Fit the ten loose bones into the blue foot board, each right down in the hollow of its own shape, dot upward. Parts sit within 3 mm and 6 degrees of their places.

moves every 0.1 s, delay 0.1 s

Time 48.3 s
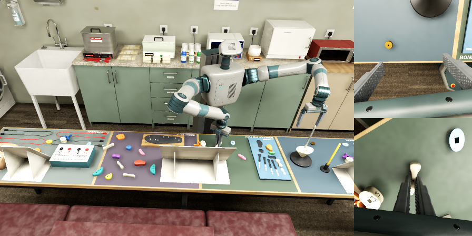C537 R571789550500600500580500440010e498684528 L722753562500600500400500491128e744680644

R499472501
R499474501e496481508
R499481501e497486506
R499489501
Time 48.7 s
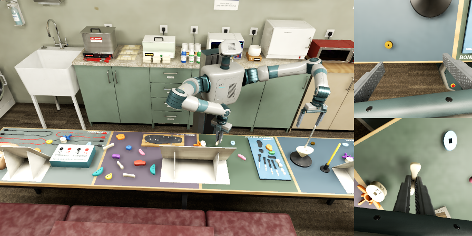C537 R571780550500600500580500440010e496677531 L722753562500600500400500491128e744680644

hold
hold
hold
R509498496500498500500
R521496491500497500500
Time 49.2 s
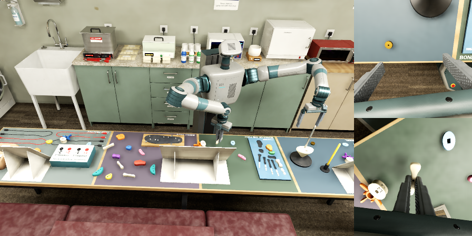C537 R571778550500600500580500440010e496676531 L722753562500600500400500491128e744680644

R536492483500494500500
R547488478500493500500
R554485475499491499500e548492491
R557485473499491499500
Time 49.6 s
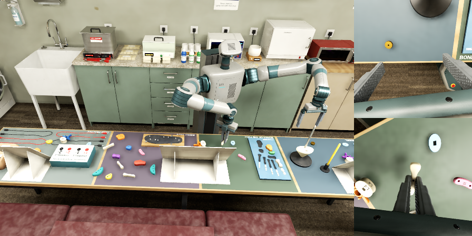C537 R583776544499600501584501445010e510674528 L722753562500600500400500491128e744680644

R558488473499491499500
R559492472500491499500
R559497472500491499500
R559501472499490499500
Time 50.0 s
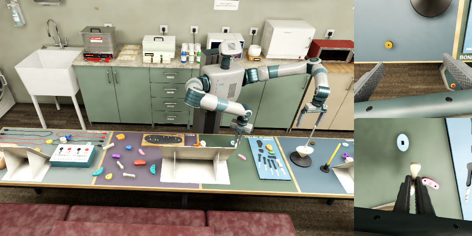C537 R601772536499600500589501454010e523674526 L722753562500600500400500491128e744680644

R558507472499490499500
R557510473499491499500
R551514476499492499500
R542515480499493499500
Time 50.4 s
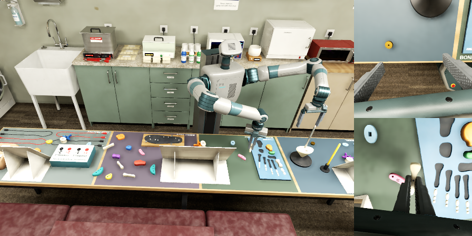C537 R625774525499600501594501465010e546681524 L722754562500600500400500491128e744680644

R530513485499495499500
R518509490499497499500
R508505495
R502502499499499499500
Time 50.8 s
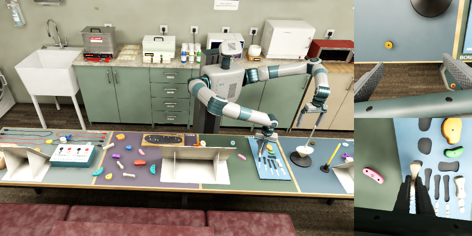C537 R635779520499600501596501471010e554686524 L722754562500600500400500491128e744680644

hold
hold
hold
R499505500
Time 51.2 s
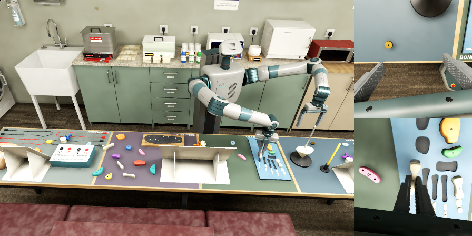C537 R636779520500600500596500471010e554686524 L722753562500600500400500491128e744680644

R500512500
R500517500
R499517500
R499514500
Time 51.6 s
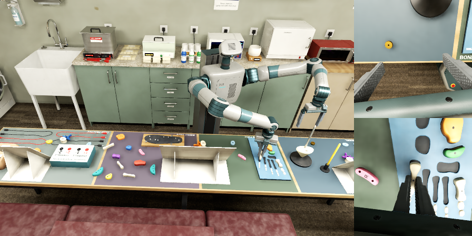C537 R636784520500600500596500471010e555689524 L722754562500600500400500491128e744680644

R498511501e506505500
R499507501e505504500
R499505501
hold
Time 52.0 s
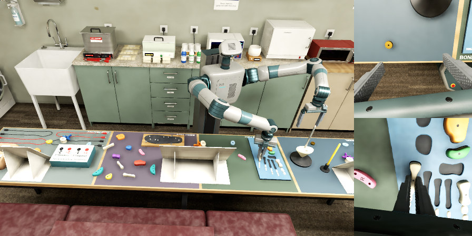C537 R636788520500600500596500471010e556690524 L722753562500600500400500491128e744680644

hold
hold
hold
R499499500500499500515
R499499500500499500505
